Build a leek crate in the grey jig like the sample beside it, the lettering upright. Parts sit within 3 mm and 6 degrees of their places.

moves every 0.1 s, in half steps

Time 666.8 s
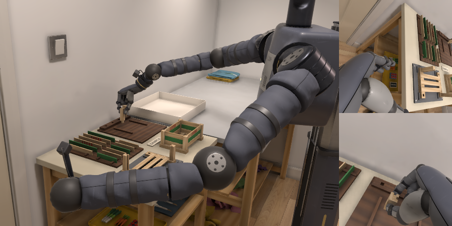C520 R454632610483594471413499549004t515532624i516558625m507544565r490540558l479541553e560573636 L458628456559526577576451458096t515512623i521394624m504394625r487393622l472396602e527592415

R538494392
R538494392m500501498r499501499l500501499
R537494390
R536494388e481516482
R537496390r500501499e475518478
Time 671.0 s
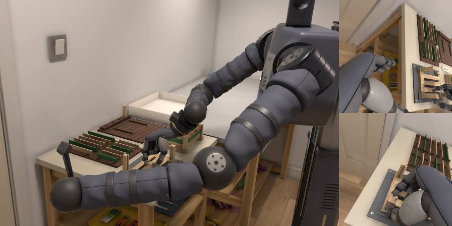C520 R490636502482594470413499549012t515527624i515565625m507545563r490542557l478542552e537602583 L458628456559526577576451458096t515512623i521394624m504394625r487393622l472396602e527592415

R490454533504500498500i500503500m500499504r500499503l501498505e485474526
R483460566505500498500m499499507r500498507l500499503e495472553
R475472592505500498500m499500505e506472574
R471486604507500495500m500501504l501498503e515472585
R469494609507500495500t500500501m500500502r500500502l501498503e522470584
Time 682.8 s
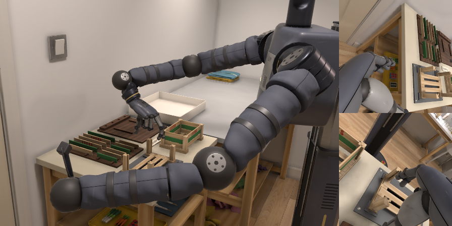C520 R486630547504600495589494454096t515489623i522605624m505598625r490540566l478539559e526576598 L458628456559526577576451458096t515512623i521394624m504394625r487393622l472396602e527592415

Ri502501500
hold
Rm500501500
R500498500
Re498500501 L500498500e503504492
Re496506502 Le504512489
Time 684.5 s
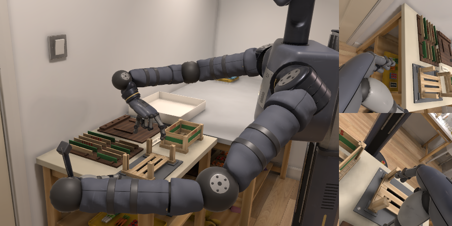C520 R486630547504600495589494454096t515488623i524606624m507607625r490540566l478539559e525583600 L458628456559526577576451458096t515512623i521394624m504394625r487393622l472396602e528602410

hold
hold
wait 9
R483502501501512502500t500508501i500494501m500496500
R461506502502528505500t500517501i500485501m500488500
R444508503503542507500t500516501i500486501m500488500
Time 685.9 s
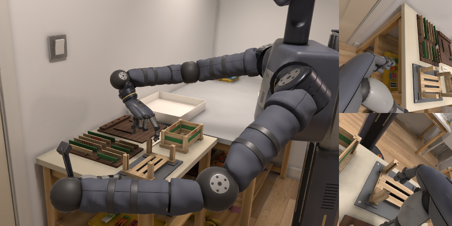C520 R480631547501600496581497442082t515500624i524595626m506599625r490540566l478539559e524583599 L458628456559526577576451458096t515512623i521394624m504394625r487393622l472396602e528602410

R434508503502550510500t500514500i500488500m500488500
R427508503502552510500t500514500i500489500m500488500
R425508502501554513500t500514500i500489500m500488500
R425508502499554513500t500514500i500489500m500488500e497494499
R425508504499554513500t500511500i500488500m500488500
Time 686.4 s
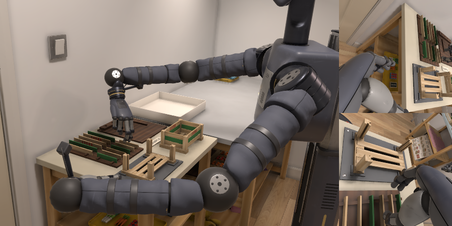C520 R460634548490599500544504410044t515520624i524578626m506580625r490540566l478539559e523582597 L458628456559526577576451458096t515512623i521394624m504394625r487393622l472396602e528602410

R425508504497554514500t500509500i500488500m500488500
R426508502496556515500t500508500i500487500m500488500
R426512502496554515500t500509500i500489500m500488500
R425512502496554517500t500502500i500494500m500490500
R424514501495554518500t500503500i500496500m500495500
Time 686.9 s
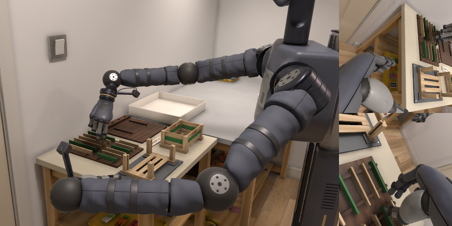C520 R439636549478597505494503400017t515530624i524562626m506563625r490540566l478539559e523583595 L458628456559526577576451458096t515512623i521394624m504394625r487393622l472396602e528602410

R426516502492552517500t500500499m500499500
R431520502492550517500t501505499i499496499m500499499r500500499l500500499
R439524500494544516500t501500500i500499500m500499500r500500501l500499500e495506478
R454526500497532512500t500504499i500498499m500497499r500500499l501500499
R471524499497520508500t500507499i500497499m500496499r500500497l501500497
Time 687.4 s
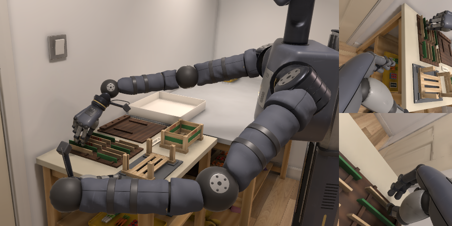C520 R423642550469595509457495410011t515534623i524559625m506560625r490540565l479539559e521585589 L458628456559526577576451458096t515512623i521394624m504394625r487393622l472396602e528602410

R487518499498510505500t500499500i500501500m499500500r500500501l500500501
Rt500501500i499500500m500499500r500500501l500500501
Rt500496501i500503501m500502501r500500502
R501500502500500500500l500500501
hold
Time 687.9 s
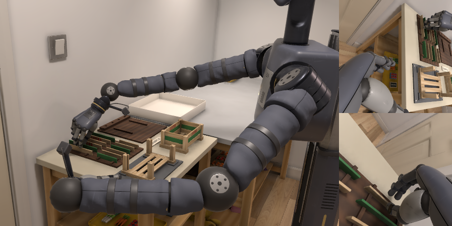C520 R422644550468594510454494411012t515533624i523560626m506560625r490540566l479539559e521587588 L458628456559526577576451458096t515512623i521394624m504394625r487393622l472396602e528602410

hold
R500510500
R500520500
R500522500
R500518500500502500500
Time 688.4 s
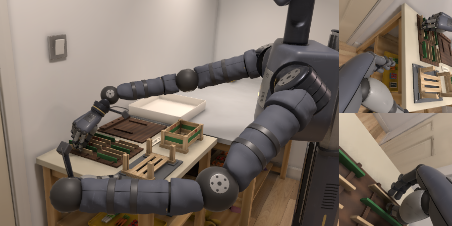C520 R422648550468594510454494411012t515533624i523560626m506561625r490540566l478539560e521588586 L458628456559526577576451458096t515512623i521394624m504394625r487393622l472396602e528602410

R499512498
R500506500
hold
hold
Rt500503501i500495500m500496500
Rt500504501m500495500
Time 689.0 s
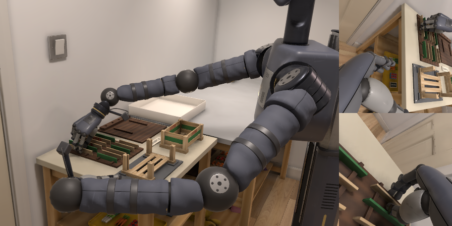C520 R422649550468594510454494412012t515533624i523560626m506560625r490540566l478539560e521589585 L458628456559526577576451458096t515512623i521394624m504394625r487393622l472396602e528602410

Rt500505500i500494500m500495500
Rt500506500i500494500m500495500
R502496499t500506500i500495500m500495500
R505480498500496500500t500502499i500498499m500499499
R514464496500492500500t500506497i499496498m500498498r500500499l501500499
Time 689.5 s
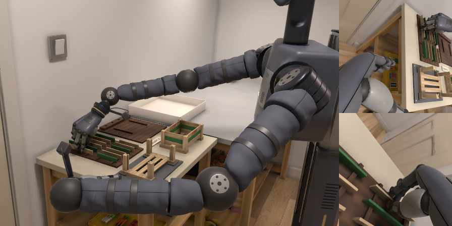C520 R422647550468594509455494411001t515538626i524553626m506554626r490540566l478539560e521588586 L458628456559526577576451458096t515512623i521394624m504394625r487393622l472396602e528602410

R545454487500476500500t501510496i499495498m500497498r500500497l501500497
R577454477500458500500i499496498
R595460474500446500500i499495498r500500497l501500497e528502569
R603466470499442498500m499496498r500500497l501500497e527500556
R604472468499440498500e523502542
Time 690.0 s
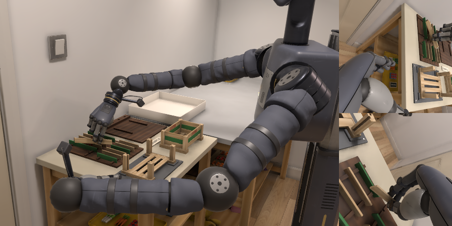C520 R442636543467594498491494401000t515539624i524553625m507555625r490540562l479539556e528588603 L458628456559526576576451458096t515512623i521394624m504394625r487393622l472396602e528602410

R603472466499440498500r500500497l500500498e518502531
R603474466499440498500r500501497l500500498e515500524
R601476467499440498500
R601478467499440498500r500501498l500501498
R601480467499442498500
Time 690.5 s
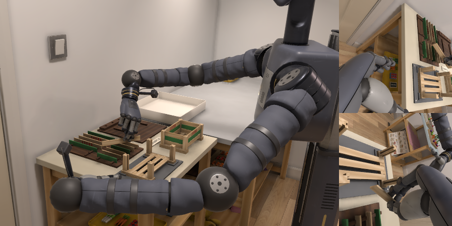C520 R470629534473594481544494410000t515539624i524553626m506554625r490541558l479539553e532588609 L458628456559526577576451458096t515512623i521394624m504394625r487393622l472396602e528602410

R603484466499442498500
R601492467499440498500r499501499l500501499e497504493
R595502467499442498500e493502488
R587508469499448498500
R566514476499462498500r500501499l500501499
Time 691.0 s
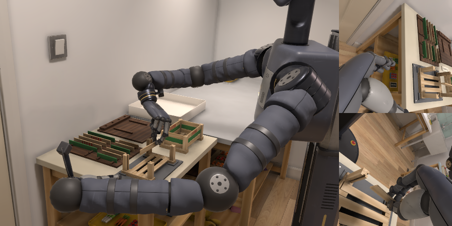C520 R496628525486594470583494444000t515539624i524553626m506554625r490542557l478541551e532590608 L458628456559526577576451458096t515512623i521394624m504394625r487393622l472396602e528602410

R541518484499476498500
R519512494499488498500
R505504498
hold
hold
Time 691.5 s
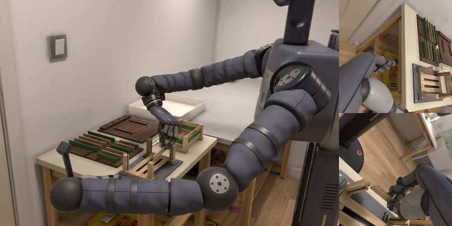C520 R502631523490594468589493454000t515539624i524553626m506554625r490542556l478542551e532592607 L458628456559526577576451458096t515512623i521394624m504394625r487393622l472396602e528602410

R500500500497506499500
R501500502497512497500
R501502502497510499500
R500506500
R500510500
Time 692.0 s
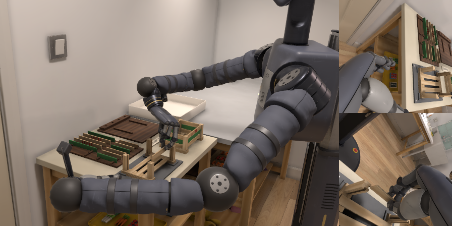C520 R502631523489594467586492449000t515539624i524553626m506554625r490542556l478542551e533593608 L458628456559526577576451458096t515512623i521394624m504394625r487393622l472396602e528602410

R502512499
R502518499
R500526500
R500534500
R500540500
